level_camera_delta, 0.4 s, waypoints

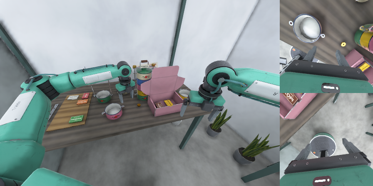R 256 340 282, 0 100 0, 97 0 -23, 110. L -88 405 484, 0 100 0, 78 0 62, 68. Base. Camera 536, 0 60 80, 100 0 0

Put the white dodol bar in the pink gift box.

R499500500 L346506512500465500500 B500500500
